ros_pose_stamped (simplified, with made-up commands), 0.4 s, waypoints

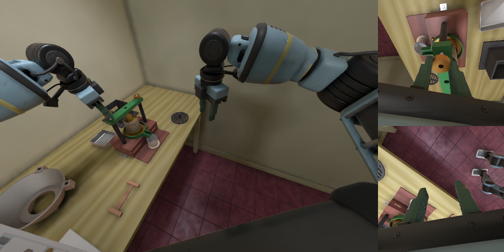R 523 -155 280, 0 0 -100, -95 -30 0, 46. L 628 217 260, 13 -18 -97, 82 57 0, 28. Base. Head -12 45. Camera 187 -17 570, 69 -15 -71, -21 -98 0
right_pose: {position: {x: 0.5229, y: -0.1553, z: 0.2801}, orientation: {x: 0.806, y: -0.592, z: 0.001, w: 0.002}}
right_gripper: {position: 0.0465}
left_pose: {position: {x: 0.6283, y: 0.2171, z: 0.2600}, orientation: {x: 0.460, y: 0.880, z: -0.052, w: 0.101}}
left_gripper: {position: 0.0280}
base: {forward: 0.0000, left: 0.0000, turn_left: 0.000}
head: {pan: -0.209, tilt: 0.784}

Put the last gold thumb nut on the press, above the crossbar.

right_pose: {position: {x: 0.5227, y: -0.1553, z: 0.2802}, orientation: {x: 0.806, y: -0.592, z: 0.001, w: 0.002}}
left_pose: {position: {x: 0.6283, y: 0.2171, z: 0.2560}, orientation: {x: 0.460, y: 0.880, z: -0.052, w: 0.101}}
left_gripper: {position: 0.0198}
base: {forward: -0.0002, left: 0.0001, turn_left: 0.000}
head: {pan: -0.206, tilt: 0.784}
